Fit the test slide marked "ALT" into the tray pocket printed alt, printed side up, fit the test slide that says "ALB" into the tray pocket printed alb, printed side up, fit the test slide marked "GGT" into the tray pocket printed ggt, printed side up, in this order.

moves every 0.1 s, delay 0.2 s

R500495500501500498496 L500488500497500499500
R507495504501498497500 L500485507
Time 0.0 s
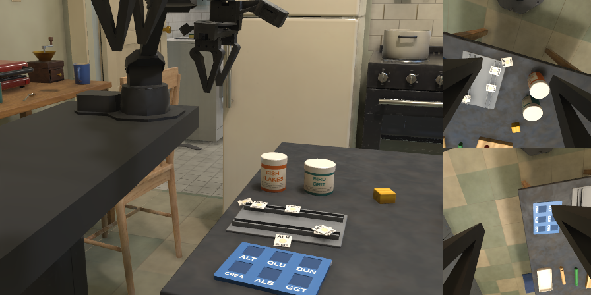C516 R478511386499600499520501598066 L498535461500600502521498598066

R516496510501496496492 L501481518496501498500
R533496519501492493500 L502474537
R550497529501487491496 L505473556
R561498535502484488500 L507479564
R565500538502482487496 L506485559
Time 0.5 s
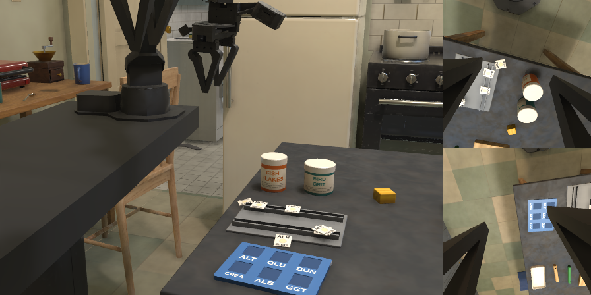C516 R484511389502600500515500599054 L497535468499600502522498597066

R566504538503482487500 L504488542497499498500
R567510536503482487496 L500488523
R565517535503482487500
R561524535503482486496
R555534534504481487500
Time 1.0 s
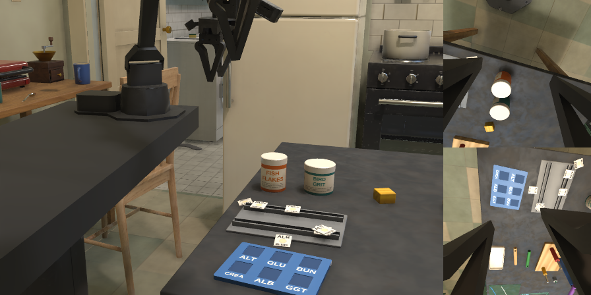C516 R509516403515599504489498599046 L499534486500600502521499598066

R549544531503481488500
R544552526503481488500
R539556522503482488500
R533562519504482488500
R527567515504482488500
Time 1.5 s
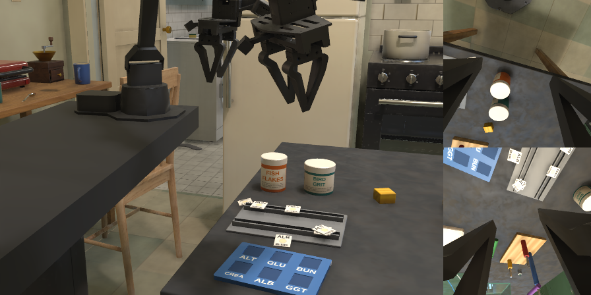C516 R529534415527595512462499593042 L499534486500600502521498598066

R521570512504482488500
R516571508504483488500
R511563506503485490500
R508549504503488491500
R505531502502493494500
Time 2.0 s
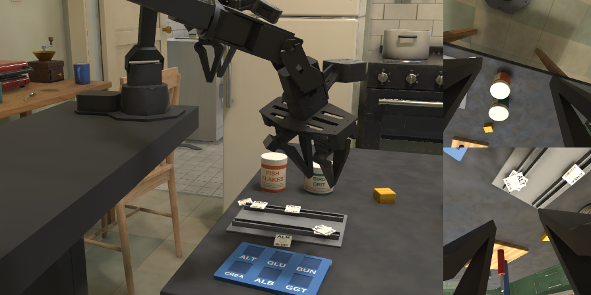C516 R538564421536590525438503578042 L499534486500600502521498598066

R504514501502497496500
hold
hold
R503496500501501499495
R503502505502501499500
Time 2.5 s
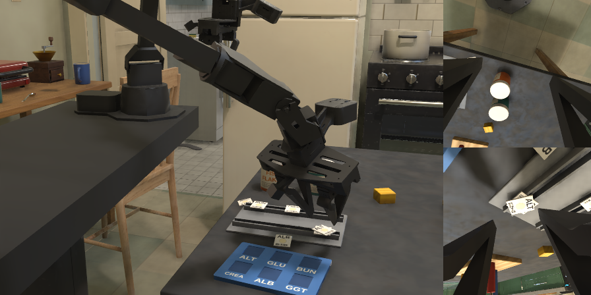C516 R539575422539587530431506572042 L499534486500600502521498598066

R502509510503502498500
R501512511
R499512510502500499500
R498507506
hold
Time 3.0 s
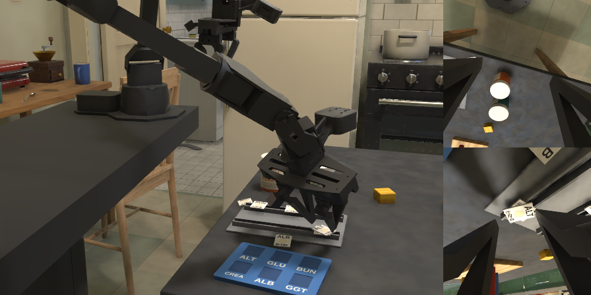C516 R539579423540587531432505573037 L499534486500600502521498598066

hold
hold
R505489500500501498500
R508484500500501497500
R508482500
hold
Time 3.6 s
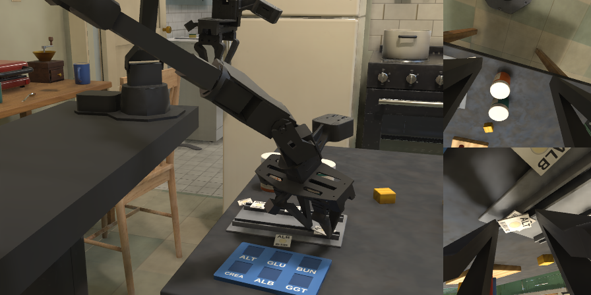C516 R539582424539587531432505573037 L499534486500600502521498598066

hold
R510480503
R511479503502501496500
hold
hold
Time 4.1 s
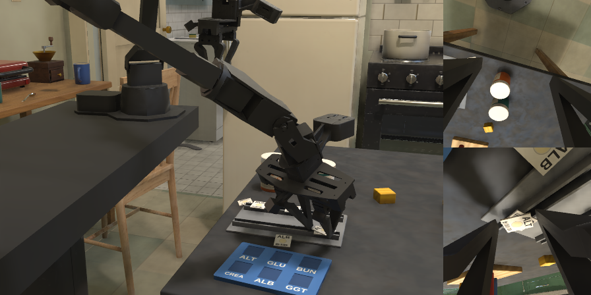C516 R539581424539587530432505573037 L499534486500600502521498598066

R509482502502500496500
hold
hold
R508483502502501496463
hold
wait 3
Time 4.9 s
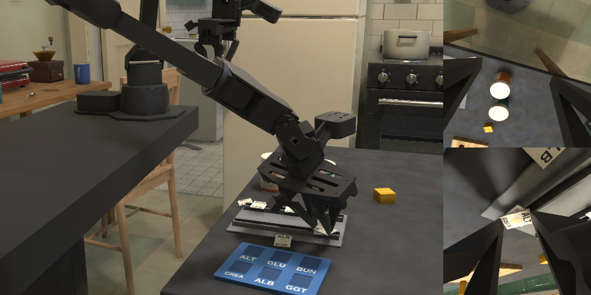C516 R539581424539587530432505573027 L499534487500600502521498598066

hold
R506473503502504498500
R503463503502510500500
R492455499502520505500
R481449495501529509500
R471452490501534511500
R464463485500537513500
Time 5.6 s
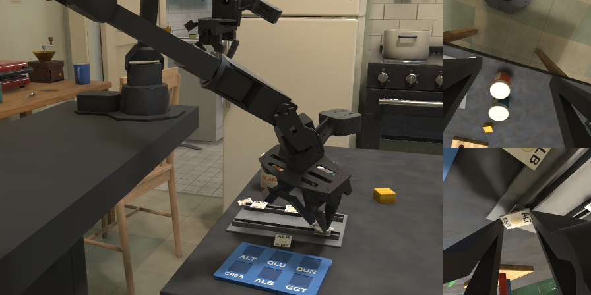C516 R537577422537590525445500584027 L499534487500600502521498598066

R462474482500537514500
R461485480500537515500
R461501480500538516500
R464515481499538517500
R476513488500533514500
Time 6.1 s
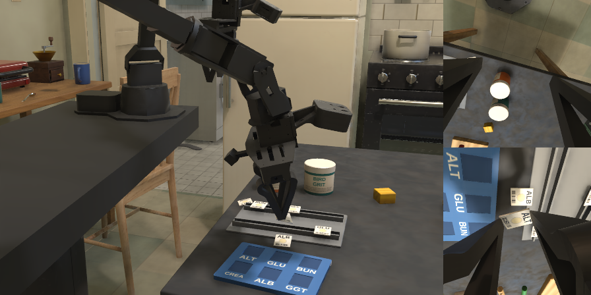C516 R522572416523597507499493600027 L499534487500600502521498598066

R489508495500525511500
R497504499501515507500
hold
hold
hold
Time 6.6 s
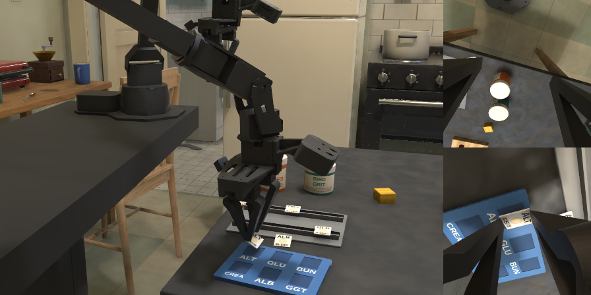C516 R513579411505600500538498593027 L499534487500600502521498598066

R504497500501502499507
R503500499502503500500
R504503498
R505503499
R505502499
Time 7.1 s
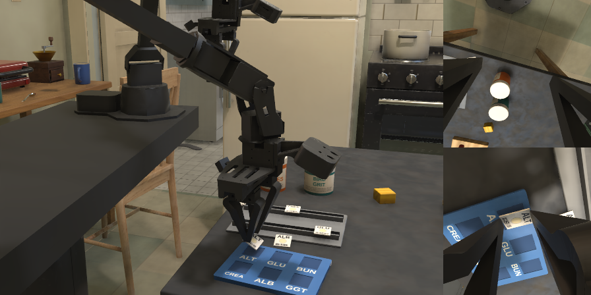C516 R513579411504600501539498592027 L499534487500600502521498598066

hold
hold
hold
R502496498501500500509
R501497496501499501500
R502497494
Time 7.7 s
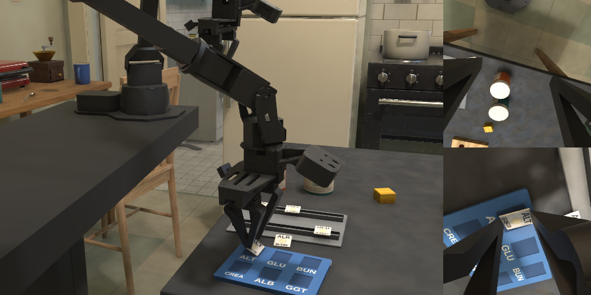C516 R513581411504600501540498591028 L499534487500600502521498598066

R504497494500499499500
R506497496
R506497497500500498500
R506497498500500498500
hold
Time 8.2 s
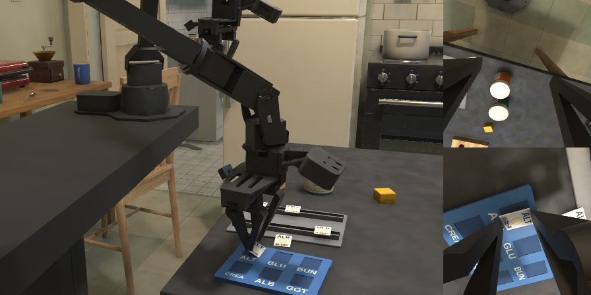C516 R513581409503600501539498592028 L499534487500600502521498598066

hold
hold
R505495499500500498510
R505495499500500498508
hold
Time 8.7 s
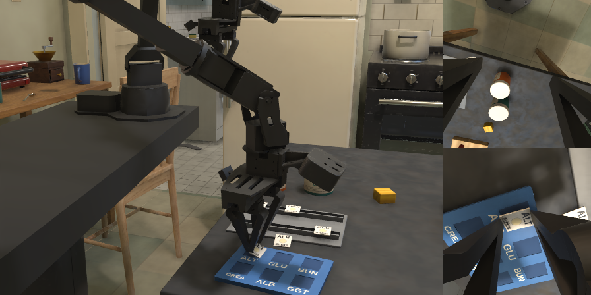C516 R514582409503600501539498592033 L499534487500600502521498598066

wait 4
R504498502499498497503
R503500503497496497500
R502502503
R501503504499498498500
R502501503
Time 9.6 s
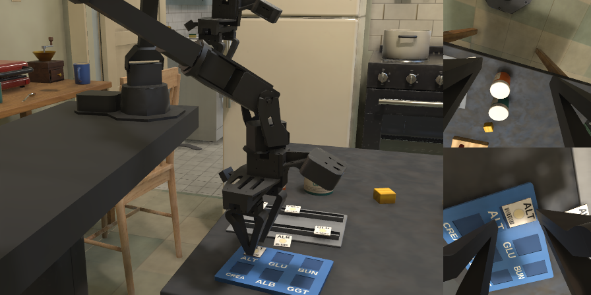C516 R514582409504600499538499593039 L499534487500600502521498598066

hold
hold
hold
R502498500500500499490
hold
